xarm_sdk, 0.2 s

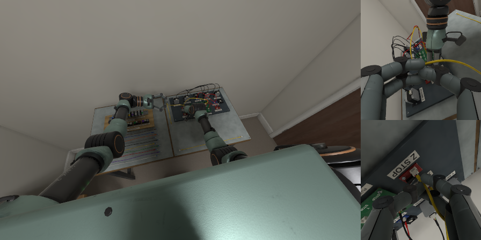R 620 -171 54, 54 14 -83, 44 79 42, 0, tips 0 -1 144, 12 8 148, -12 1 145. L 604 -38 219, 0 -95 -31, -77 20 -61, 0, tips 0 5 129, 12 -3 131, -12 -3 131. Base. Camera 117 -13 812, 50 -11 -86, -22 -98 0
right.set_servo_cartesian([619.7, -170.7, 54.4, 153.0, 21.5, 140.5])
right.set_gripper_position(0)
right.move_thumb(0.0, -1.5, 143.5)
right.move_index(11.5, 7.8, 147.5)
right.move_middle(-11.5, 1.1, 145.4)
left.set_servo_cartesian([604.1, -37.5, 218.9, -116.8, -46.8, -159.9])
left.set_gripper_position(0)
left.move_thumb(0.0, 5.1, 129.5)
left.move_index(11.5, -3.1, 130.7)
left.move_middle(-11.5, -3.3, 130.7)
base.move(0.0, 0.0, 0.0)

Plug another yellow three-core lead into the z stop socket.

right.set_servo_cartesian([617.0, -172.7, 43.3, 153.8, 21.1, 140.8])
right.move_thumb(0.0, 15.3, 133.8)
right.move_index(11.5, -13.6, 137.8)
right.move_middle(-11.5, -13.1, 138.0)
left.set_servo_cartesian([605.7, -38.2, 218.3, -117.0, -46.8, -159.8])
left.set_gripper_position(4)
left.move_thumb(0.0, -9.3, 118.1)
left.move_index(11.5, 9.1, 122.6)
left.move_middle(-11.5, 8.8, 122.3)
